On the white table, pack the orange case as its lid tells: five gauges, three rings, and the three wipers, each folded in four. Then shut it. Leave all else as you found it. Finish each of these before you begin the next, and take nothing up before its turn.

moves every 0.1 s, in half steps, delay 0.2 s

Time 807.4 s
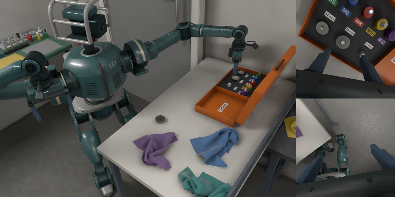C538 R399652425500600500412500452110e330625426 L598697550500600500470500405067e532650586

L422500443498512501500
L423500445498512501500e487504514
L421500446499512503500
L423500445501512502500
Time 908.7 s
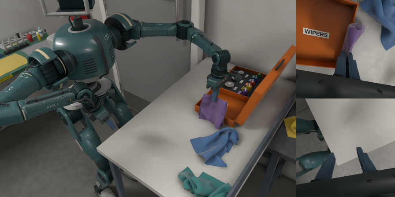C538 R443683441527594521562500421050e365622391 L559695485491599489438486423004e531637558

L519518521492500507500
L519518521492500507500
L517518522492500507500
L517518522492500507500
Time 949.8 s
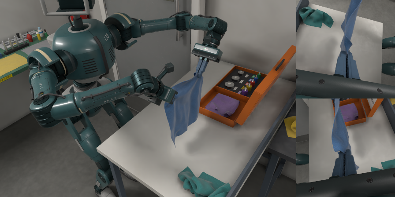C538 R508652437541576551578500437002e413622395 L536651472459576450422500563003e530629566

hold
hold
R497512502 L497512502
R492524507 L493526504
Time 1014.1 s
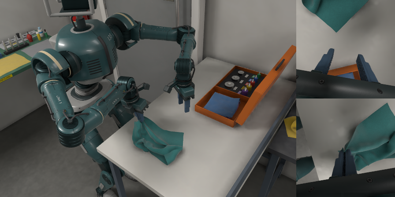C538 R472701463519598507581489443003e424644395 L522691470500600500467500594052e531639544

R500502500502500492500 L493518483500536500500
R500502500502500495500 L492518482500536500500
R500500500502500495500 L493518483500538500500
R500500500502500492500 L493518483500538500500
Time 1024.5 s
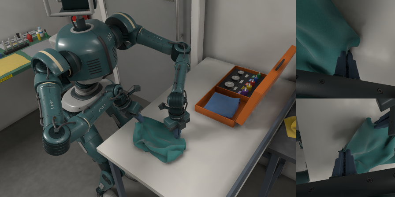C538 R473701464541590515577474441003e412648390 L513720453500600500583500556003e523651526

R514478488 L512470516505474504500
R516474484 L512460521505470504500
R517472481 L513458523505470504500
R516472484 L513460523504468507500
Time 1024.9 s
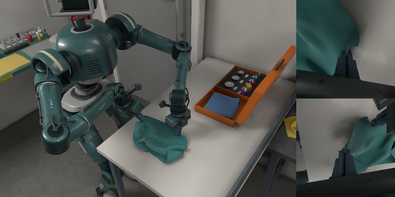C538 R475698462541590515577474441003e412646390 L514717455498600501576501566003e524650528

R516472484 L512460521504468507500
R518470483 L515460522506468506500
R518472483 L513460523506468506500
R519472485502500499500 L514458520506468506500
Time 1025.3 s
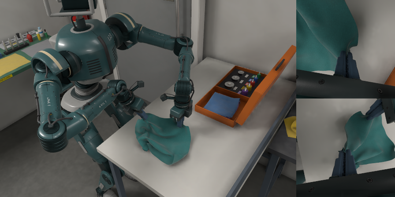C538 R478692458541590515577474441003e412642389 L517708460493600503558502582003e527647533

R519472485506500499500 L513458518505468504500
R519472485509500500500 L514458517503468505500
R518472487509500500500 L512462514501470511500
R520472486509498500500 L511462512498472513500e507484521
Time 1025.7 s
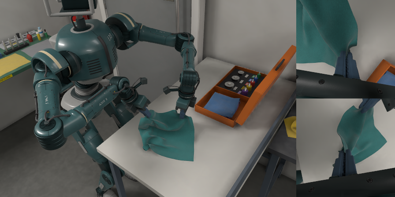C538 R483686455542589517577475441003e411639388 L520699465488599504536500593003e529644538

R520472486509498500500 L511464507496472514500
R520472486509500500500 L511464507496472514500
R520474486509500500500 L511464507497470515500
R520474486509500500500 L512462505496470514500
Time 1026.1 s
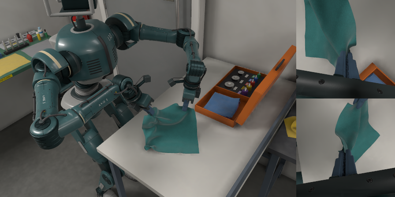C538 R487680452542588523577479440003e409637387 L522690467479598499514504599003e530641543

R521472488509500500500 L514464504496472514500
R521472488509500500500 L513464502496472514500
R520472486510500501500e499488498 L512462505496472514500
R520472486510500501500 L512462505496472514500
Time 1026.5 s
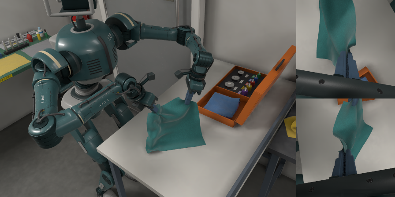C538 R491674449542586529577484438003e409635387 L525682469469595491492507599003e531640548

R520472486509500500500 L514462504494470515500
R520474486509500500500 L514464504494470515500
R520474486509500500500 L514462504496472514500
R519472489509498500500 L513460502496472514500
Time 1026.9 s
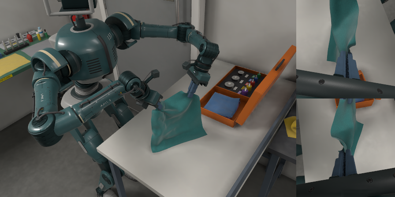C538 R496668446541584535577488437003e410634387 L528674470462590480469508595003e531638553

R518472487509498500500 L515462503496470514500
R520472486509500500500 L514462504494472515500
R520472486511500499500 L514462504494472515500
R520472486509500500500 L514462504496472514500
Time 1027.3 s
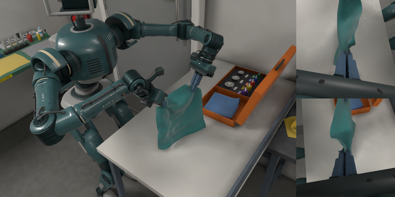C538 R500662443541581541578493437003e412633388 L531665470459585468448507585003e531637557

R520472486509500500500 L515462503496470514500e499488523
R518474487509500500500 L515462503496472514500e499484523
R516480491507500501500 L511472503497478511500e500490516
R510486494504500500500 L507482501498486508500
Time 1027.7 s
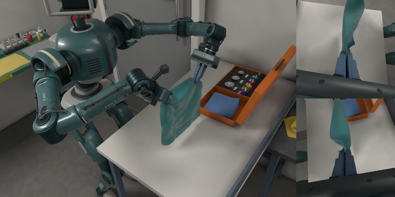C538 R505656440541578547578497437003e414632389 L534656471458579456430503572003e531635562

L504492500
R501498497
hold
hold
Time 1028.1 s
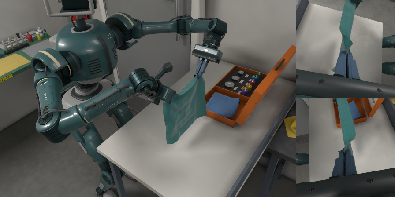C538 R507652439541576550578499437003e416632389 L536652471459576450422499563003e531634565

R500500500
hold
hold
hold
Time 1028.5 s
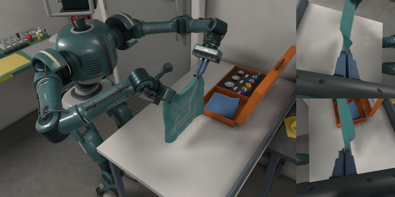C538 R507652438541576550578499437003e416632389 L536652471459576450422499563003e531634565

hold
hold
hold
hold
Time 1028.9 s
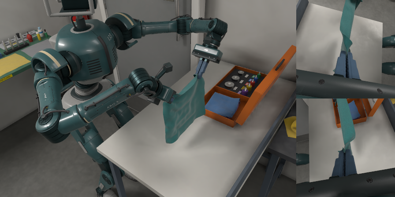C538 R507652438541576550578499437003e416632389 L536652471459576450423499563003e531634565

R497514502501500502500 L498512504
R494528506e495506498 L492526507
R489540509e489512497 L487538510499500498500
R484546512500496500500e486518496 L483542514499502498500
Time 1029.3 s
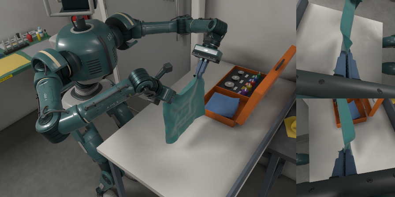C538 R507653439541576550578500437003e416633389 L536653472459576450423499563003e531635565

R478546517498490501500 L477544520501508497500
R473542522497484502500 L472540523503516498500
R471538526497482502500 L468538525503518498500
R469538527497482502500 L466538526502518496500
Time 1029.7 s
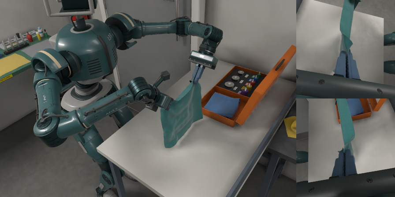C538 R503663441539577551580500440003e413636388 L532662475458577451424501565003e530638570

R466538526497482502500 L469536527502518496500
R468536525495482503500 L469536527503518498500
R469538527495482503500 L468538525503518498500
R469538527497482502500 L469536527502518496500
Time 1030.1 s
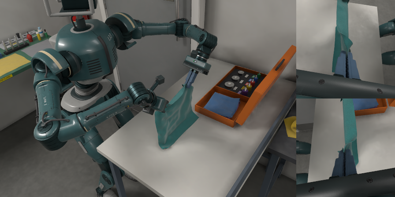C538 R496671447531578554587500451003e411640388 L525670480454579459434501575003e529641574

R468538525498482504500 L469536527502518496500
R468536525497482502500 L468536525502518496500
R467538528497482502500e498508501 L468536525502518496500
R466536526495482503500 L467534528504518495500
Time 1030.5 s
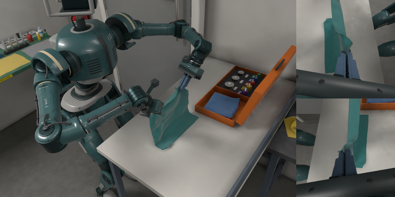C538 R489679453522581555593500463003e411644389 L518678486451581467445501583003e527644577

R468532525492484502500 L467534528505516493500
R467532528489486501500 L467532528504514491500
R466532529487488501500 L466530529503512489500e494498515
R466530529485488502500 L466530529504512486500e495494516
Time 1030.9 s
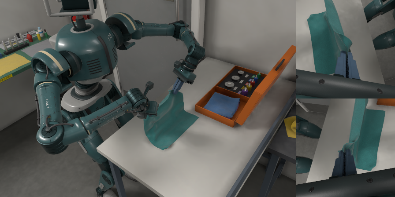C538 R482687458513583554597500476003e411646389 L511686492451584476456500590003e526646579

R465530527486488503500 L467528528504512486500
R466530526488488502500 L467528528505512488500
R467530528487488501500 L466530529505512488500
R466530529485486502500 L466528529504514486500
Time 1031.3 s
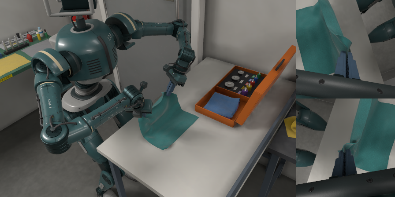C538 R474694465507589546599499485003e413647390 L503693498457589482465502594003e525645583

R466530529486486503500 L466528529505514488500
R466530526488488502500 L467530528505512488500
R466530529487488501500 L466530526505512488500
R466528526487488501500 L468526525505512488500
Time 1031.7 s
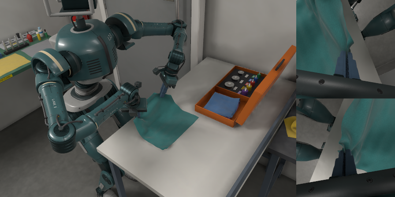C538 R467700471502593537600500495003e418648393 L496699504464593489474501597003e524647585

R475522521489490501500 L475520521503510489500
R485514513494494501500 L485514513
R491508505 L492508507501502497500
hold
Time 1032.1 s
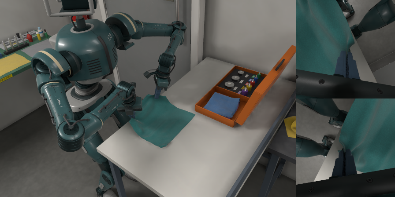C538 R460706476499596528600500504003e423651396 L489705509472596495483500598003e523649585

R500500500
hold
hold
R505496497504508500500 L504496495498494505500
R509494492508516498500 L509494492496484509500
